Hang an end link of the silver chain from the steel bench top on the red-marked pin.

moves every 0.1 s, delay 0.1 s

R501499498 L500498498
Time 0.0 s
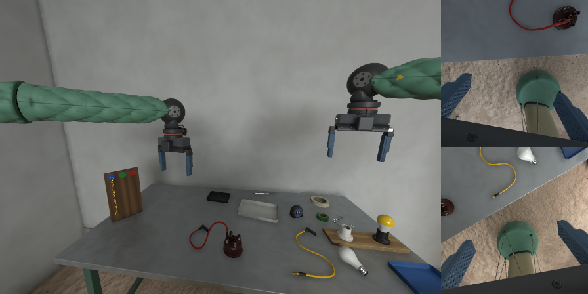C511 R601533365500600500591500458110e662497255 L459553387500600500591500458110e352495319

B501499503
B505496509
B511493519
L502499500 B516489529
B522485539
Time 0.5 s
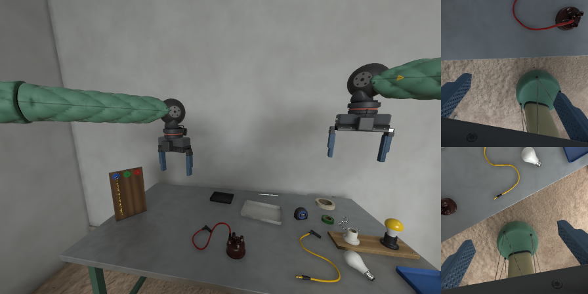C511 R601533365500600500591500458110e663497256 L459553388500600500591500458110e353495320

B527482546
L501498498 B531480554
B534478560
B538476566
B540475570
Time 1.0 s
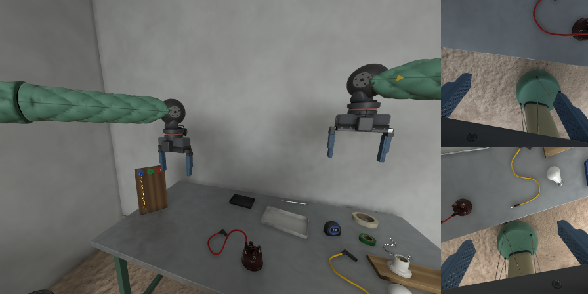C511 R601533365500600500591500458110e662497256 L459553388500600500591500458110e352495319

B541475571
B541475571
B541474571
B539475569
B536477563
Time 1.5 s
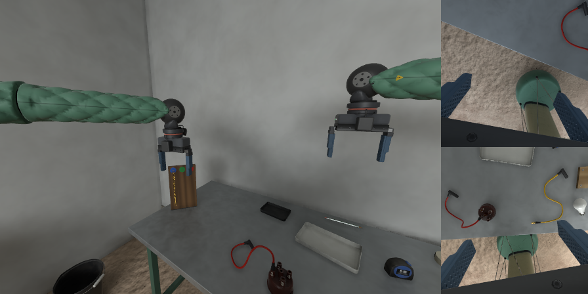C511 R601533365500600500591500458110e662497255 L459553387500600500591500458110e352495318

B534479558
B530481552
B524484543
B520487535
B515490526
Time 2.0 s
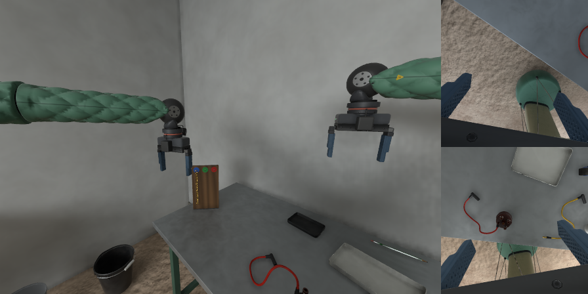C511 R600533364500600500591500458110e662496255 L459553387500600500591500458110e351495318

B509494516
hold
hold
R500498498
hold
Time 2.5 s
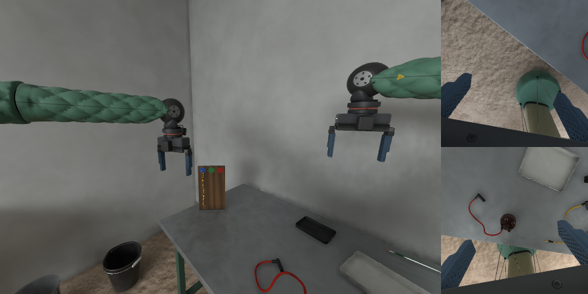C511 R601533364500600500591500458110e662497255 L459553387500600500591500458110e352495319

hold
R507503496
R513506491500501500497
R523512483
R531517477500502500494e518516480
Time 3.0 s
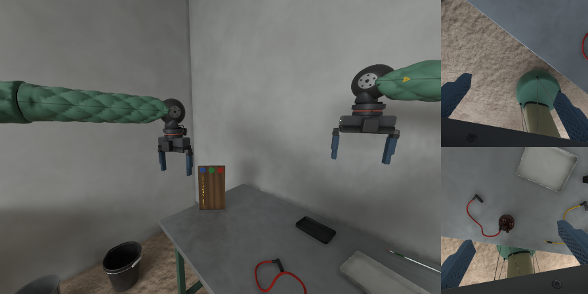C511 R606536361500600500590500457108e666499251 L459553387500600500591500458110e352495318

R538521474e521518474
R542524472500502500497e522521471
R543525472500502500500e522524470
R544525471500503500497e521525469
R543524471500503500500e519525468
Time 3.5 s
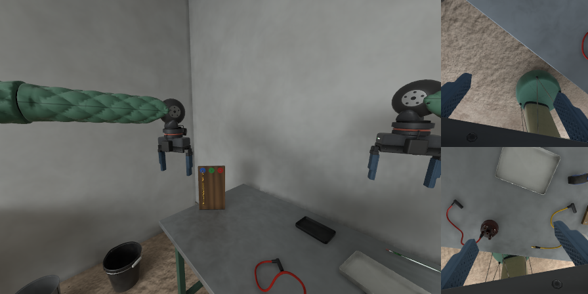C511 R627549348500600500589500454098e678510233 L459553388500600500591500458110e352495319

R544525471500503500497e518525467
R544526470500502500500e516526467
R543524471500502500497e514525468
R544526471500503500500e512526468
R545525471500503500497e511526468
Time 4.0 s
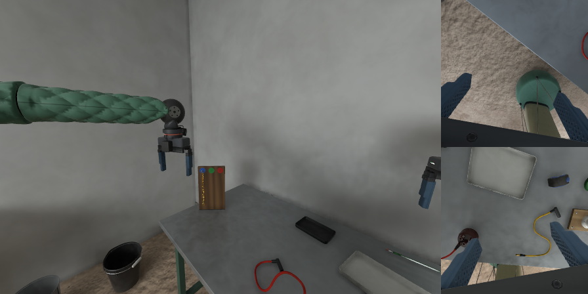C511 R647561336500600500587500450092e685520218 L459553388500600500591500458110e352495319

R544525471500502500500e509525469
R543525471500502500497e507523470
R543526471500503499500
R543525471500503499497
R543526471
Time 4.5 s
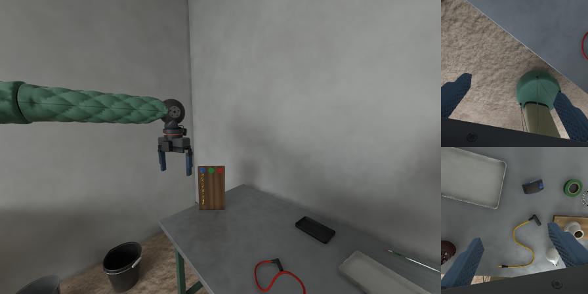C511 R669575322500600500584500446083e689534199 L459553388500600500591500458110e352495319

R543525471500502500497
R542524472500503500500e500517475
R542524472500503500497
R542523472500503499500
R541525472499503499497
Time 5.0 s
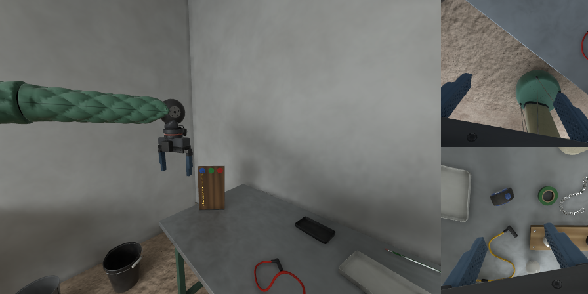C511 R694590306499600500582501442077e690548180 L459553388500600500591500458110e352495320

R542525472
R542526472500502500497
R541529473500503500500
R538531475500503499497
R535535476500502499500
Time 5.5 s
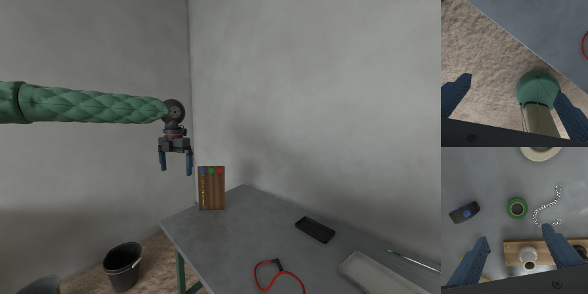C511 R714604294499600500579501439068e688556171 L459553388500600500591500458110e352495320

R534538477500502499497
R531542478500503500500
R528544480500503499497
R524543483500502499500e499504500
R519541486500502499500e500501503
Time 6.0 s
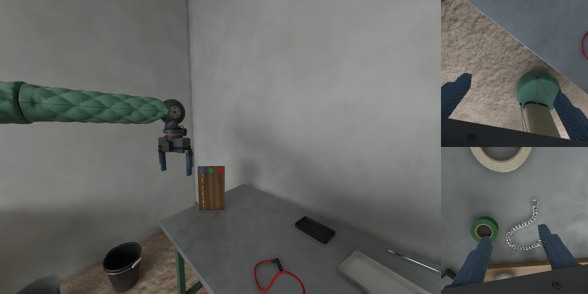C511 R732628282499600500576500435062e687563165 L459553388500600500591500458110e352495320

R515534490e502500505
R510528492501501500500e501500507
R506519495501501500500
R503512496500501500497
R501505498500501499497
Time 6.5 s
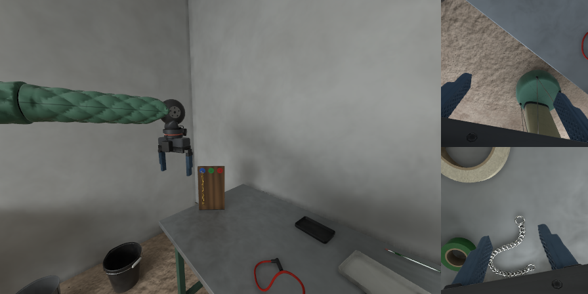C511 R738642279499600500575501434059e687563165 L459553388500600500591500458110e351495320

hold
hold
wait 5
R498497500
R498496500
hold
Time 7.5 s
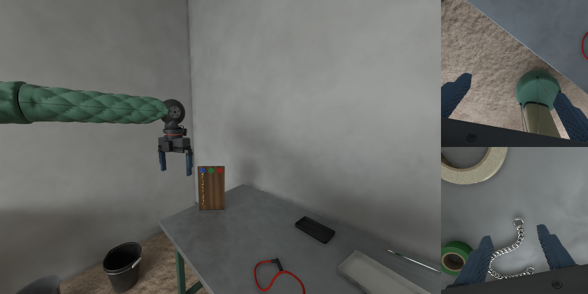C511 R738643279500600500574500433059e687564165 L459553388500600500591500458110e352495320

hold
hold
R500502499500499500492
R501507497500497500476
R501515496500496500500
R502520496500496500492
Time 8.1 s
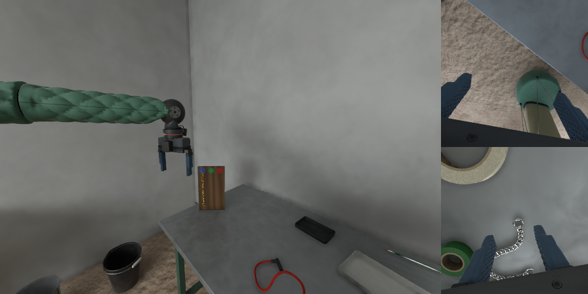C511 R739645278500600500576500435035e687564165 L459553388500600500591500458110e352495320

R501521498500497500500
R500516499500498500500
R498510499
R498505499
hold
